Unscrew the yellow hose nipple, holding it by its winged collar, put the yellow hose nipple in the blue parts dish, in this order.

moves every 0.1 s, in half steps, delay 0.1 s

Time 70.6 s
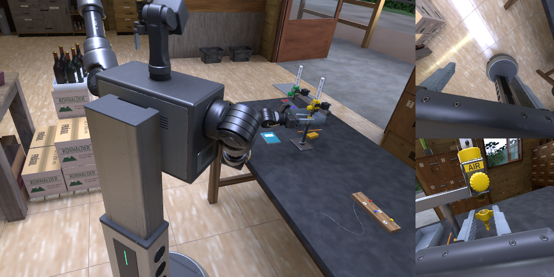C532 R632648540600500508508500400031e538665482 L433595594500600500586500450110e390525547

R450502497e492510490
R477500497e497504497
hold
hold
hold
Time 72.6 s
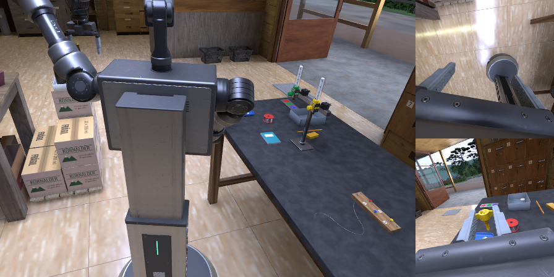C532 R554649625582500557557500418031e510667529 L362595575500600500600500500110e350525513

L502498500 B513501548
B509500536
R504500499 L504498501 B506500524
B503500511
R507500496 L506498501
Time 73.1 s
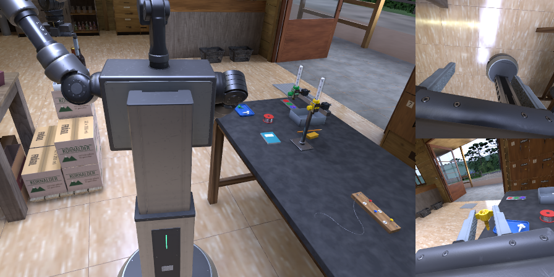C532 R525649642572500570570500428031e497667541 L344595562500600500599500517110e342525499

R506500499
hold
hold
hold
hold
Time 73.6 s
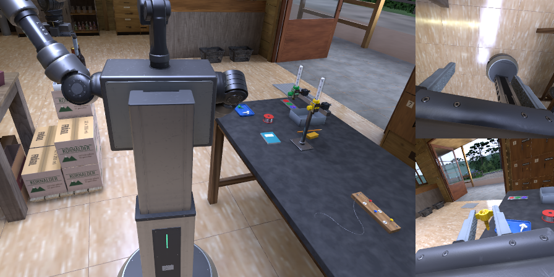C532 R525649642572500570570500428031e498668541 L345595562500600500599500517110e342525499

hold
R537510510487494507500
R570520521477488515500
R592528527469484519500
R588530526467484520500
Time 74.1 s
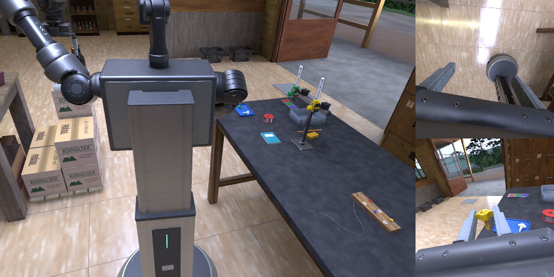C532 R531651644569508572572498431031e502668542 L344595562500600500599500517110e342525499

R580532521467484520500
R572532519468484521500
R565534516467484520500
R561534515466484520500
R556538514466484520500
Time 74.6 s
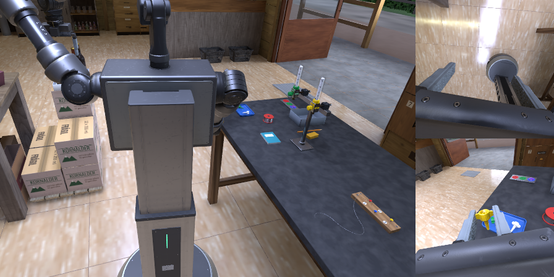C532 R550659650556538574581493442031e513668548 L345595562500600500599500517110e342525499

R550540511468486521500
R541540509467486520500
R535540509467484520500
R530540506467484520500
R525544503468484521500
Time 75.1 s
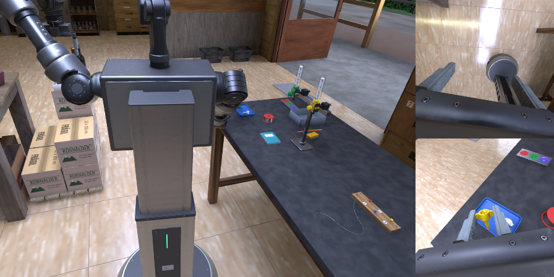C532 R562668653538565565589492456031e523661557 L345595562500600500599500517110e342525499

R520544500468484521500
R514546499467484520500
R505546497467484520500
R501542496469486519500
R501528496480492513500
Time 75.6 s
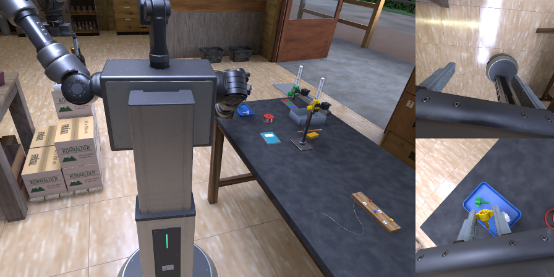C532 R566679653518586548595497470031e532652565 L345595562500600500599500517110e342525499

R500512498491496506500
R500502498
hold
hold
R508518507
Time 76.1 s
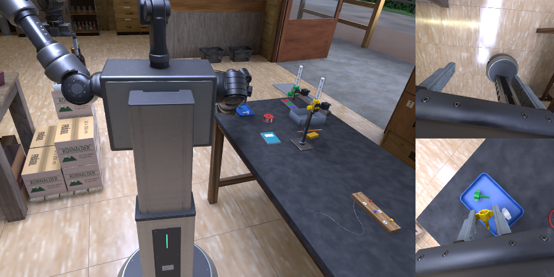C532 R566683653511591541596500474031e534649568 L345595562500600500599500517110e342525499

R513536511
R511544512
R506540509
R503534505
R503530503
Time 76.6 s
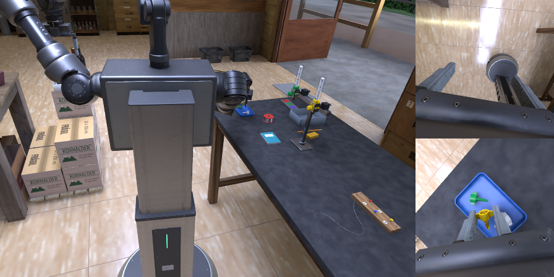C532 R568690655511591541596500474031e532648568 L345595562500600500599500517110e342525499

R500526502
R500524502
R500522500
R502518500500500500510
R502512500500500500508
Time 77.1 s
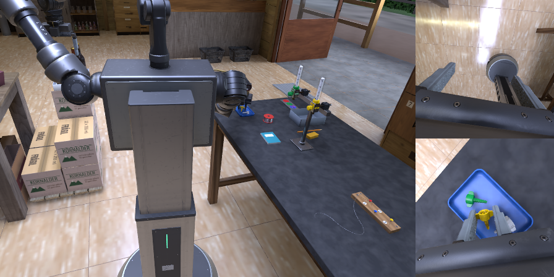C532 R568697655511591541596500474031e530649568 L345595562500600500599500517110e342525499

hold
hold
hold
hold
hold
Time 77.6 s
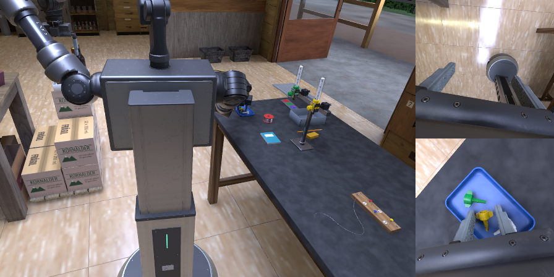C532 R569698655511591541596500474039e530649567 L345595562500600500599500517110e342525499

hold
R500480498
R499458496
R498438492
R497432486500500500516
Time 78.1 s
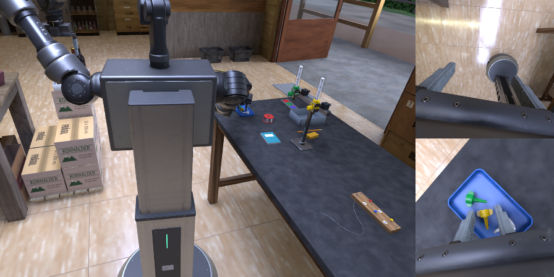C532 R569693655511591541596500474039e531649568 L345595562500600500599500517110e342525499

R495422477
R493422469
R492448475e555514482
R497478488e540522477
Re523526476
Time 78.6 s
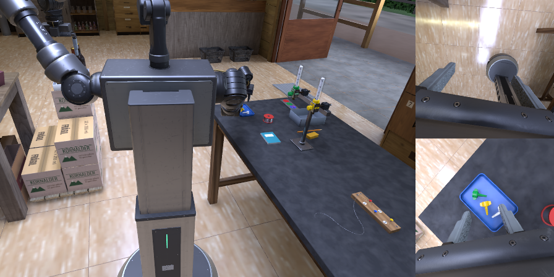C532 R567678650511590541596500473055e542651565 L345595562500600500599500517110e342525499

R500500500e516524478
Re512522479
Re508520480
hold
Re505516485
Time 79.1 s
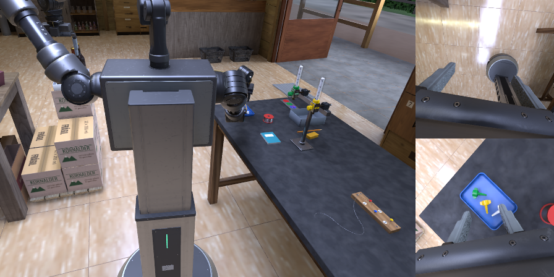C532 R567678650511591540596500473055e544656561 L345595562500600500599500517110e342525499

hold
Re503514487
R500498500500500500515
R495484485
R489458461e504516481
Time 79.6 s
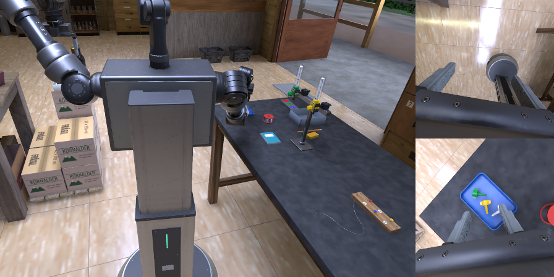C532 R567677649511591540596500473056e546658558 L345595562500600500599500517110e342525499

R488452456e502518481
R493470471e500510490
hold
hold
hold
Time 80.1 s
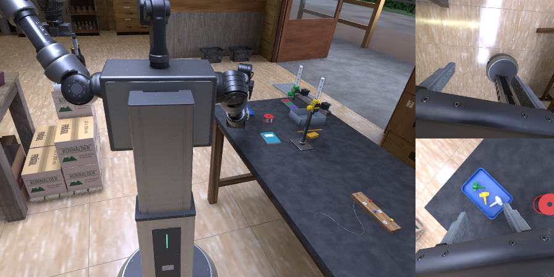C532 R565671643511591541596500473070e546661555 L345595562500600500599500517110e342525499

hold
hold
hold
hold
hold
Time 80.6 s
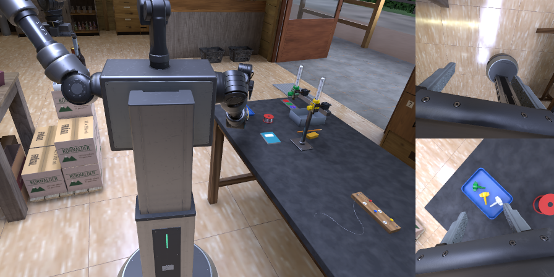C532 R565671643511591540596500473070e546661556 L345595562500600500599500517110e342525499

hold
hold
hold
hold
hold
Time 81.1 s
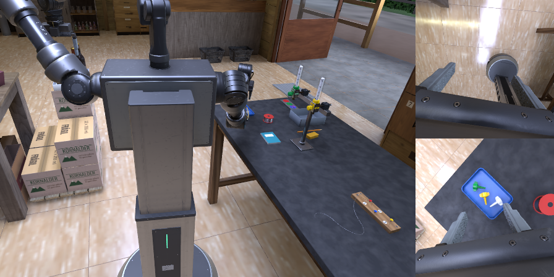C532 R565671643511591540596500473070e546661556 L345595562500600500599500517110e342525499

hold
hold
hold
hold
hold
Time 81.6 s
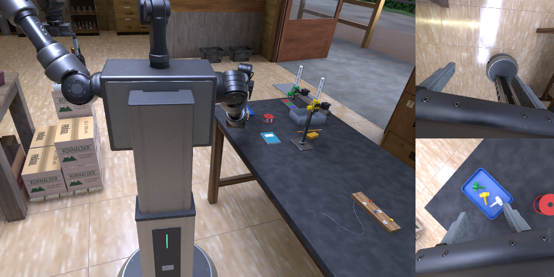C532 R565671643511591540596500473070e546661556 L345595562500600500599500517110e342525499

done
